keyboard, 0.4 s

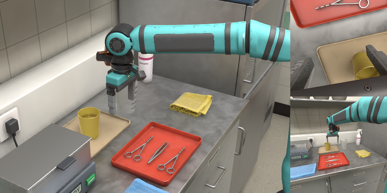R -69 699 1184, -1 100 0, -51 0 -86, 100. Camera 829, 0 49 87, 100 -1 0

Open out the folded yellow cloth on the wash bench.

> d79 r2 w48 x6
